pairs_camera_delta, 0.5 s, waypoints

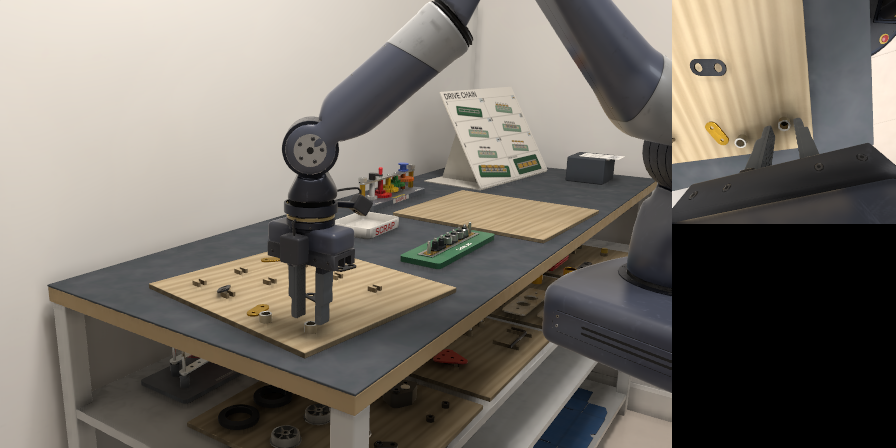R -35 117 908, -1 97 25, 81 16 -57, 30. Base. Camera 381, 1 -97 -25

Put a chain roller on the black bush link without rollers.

position x=+0 y=+15 z=+4 | base forward=+0 left=+0 turn_left=+0.0
